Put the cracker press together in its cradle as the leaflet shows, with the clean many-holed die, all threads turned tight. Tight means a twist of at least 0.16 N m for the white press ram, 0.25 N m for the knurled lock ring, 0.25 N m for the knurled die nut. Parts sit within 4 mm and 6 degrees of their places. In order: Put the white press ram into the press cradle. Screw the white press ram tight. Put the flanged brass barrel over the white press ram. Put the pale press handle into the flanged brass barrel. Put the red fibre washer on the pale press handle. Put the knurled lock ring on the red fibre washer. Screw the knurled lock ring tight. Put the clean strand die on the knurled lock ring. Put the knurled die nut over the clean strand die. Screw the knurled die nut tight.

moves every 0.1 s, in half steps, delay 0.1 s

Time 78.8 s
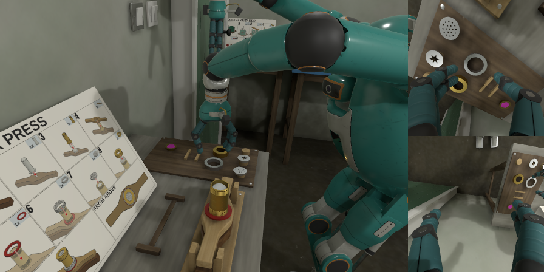C527 R511543509500600500495500400126t500425646i512574647m488574647e563503559 L509601434500600500405500470065t500542646i512459647m488459647e544518374

hold
L500500500
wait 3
L502508499
L503518498
L503530498
L502536496
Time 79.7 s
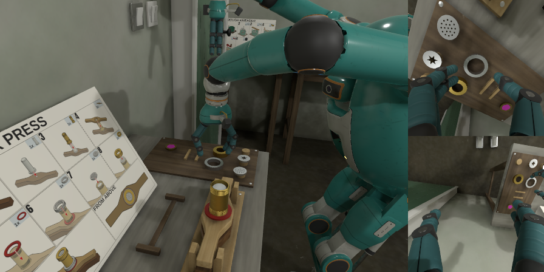C527 R511543509500600500495499400126t500425646i512574647m488574647e564503560 L509604434500600500405500470065t500542646i512459647m488459647e544520374

L502534496
L502528499
L503520501
L500512500
hold
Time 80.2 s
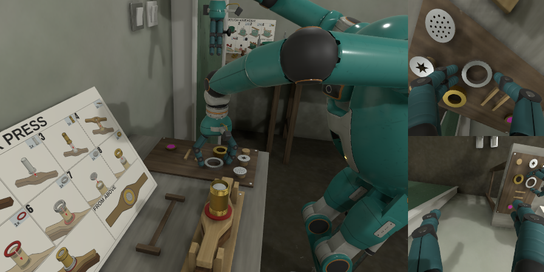C527 R511543509500600500495500400126t500425646i512574647m488574647e564503560 L510612434500600500405500470065t500542646i512459647m488459647e543524374

hold
Lt500496500i500504500m500504500
Lt500495500i500505500m500505500
Lt500495500
Lt500495500i500505500m500505500
Lt500499500i500505500m500505500
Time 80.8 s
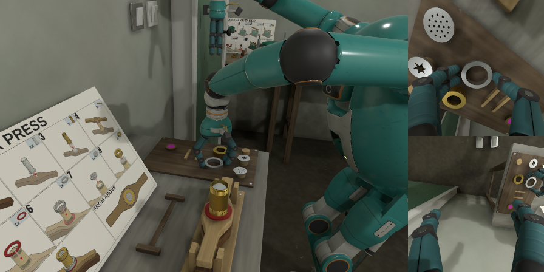C527 R511543509500600500495499400126t500425646i512574647m488574647e564503560 L510612433500600500405500470057t500537646i512463647m488463647e543524374

Lt500501500i500505500m500506500
Li500505500m500506500
L500502500i500506500m500506500
Lm500501500
Li500506500
Lt500496499i500502499m500503499
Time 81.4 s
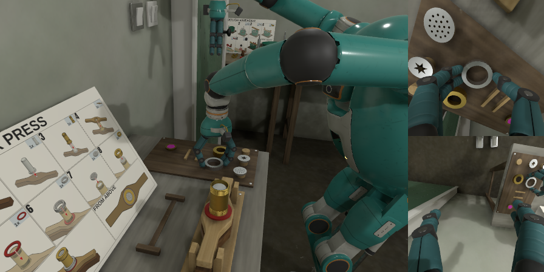C527 R511543509500600500495499400126t500425646i512574647m488574647e564503560 L510612434500600500405500470051t500538645i512470647m488470647e543524374

Lt500492499i500505499m500507499
Lt500488498i500508498m500510498
Lt500488498i500509498
L500498500t500488498i500510498m500510498
L500486500
L500468500500498500500
L500444500500488500500
L499424498500476500500e510454494
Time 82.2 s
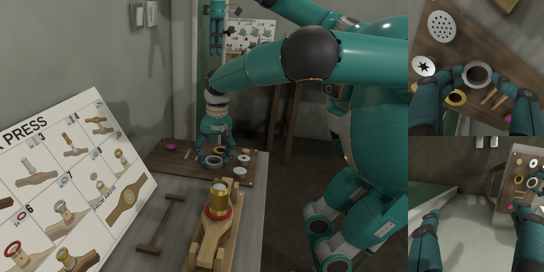C527 R511543509500600500495500400126t500425646i512574647m488574647e564503559 L510608433500600500405500468048t500536645i512471647m488471647e544520373

L498422488500458500500e515452487
L497430470500440500500e521456477
L493440439500430500500
L492450413499428498500
L493456394499426498500
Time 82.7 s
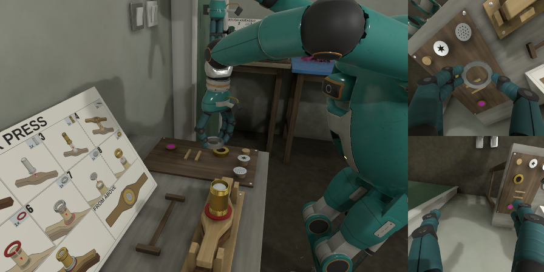C527 R511543509500600499495499400126t500425646i512574647m488574647e564503560 L509589424500600500432500426048t500536645i512471647m488471647e551509363

L491454386500426500500
L490454384500426500500
L490458384500426500500
L491468386500428500500e548490455
L491478386499428498500e541494463
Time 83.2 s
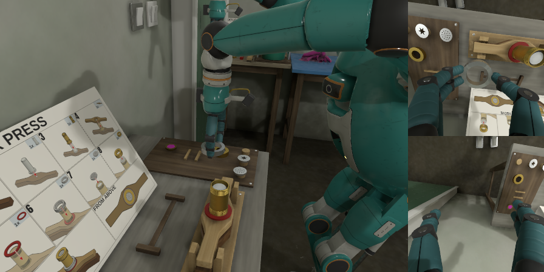C527 R511543509500600499495499400126t500425646i512574647m488574647e564503560 L506577393500600500496500400048t500536645i512471647m488471647e566505347

L491488390499426498500e535500469
L491498399498426501500e531502473
L494506416498430501500e521504481
L495506434500436500500
L496504456500454500500
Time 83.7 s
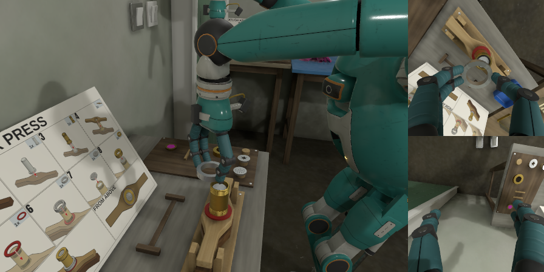C527 R511543508500600499495499400126t500425646i512574647m488574647e564503560 L504576367500600500560500420048t500536645i512471647m488471647e573506340

L499506473500472500500
L498502488498486501500
hold
hold
hold
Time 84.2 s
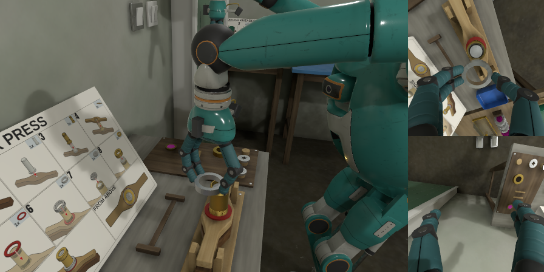C527 R511543509500600500495500400126t500425646i512574647m488574647e563503560 L503577361500600500575500433048t500536645i512471647m488471647e573507339

L500500500
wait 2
L507500508
L514502517500502500500
L519504526500504500500
L521506529502506499500
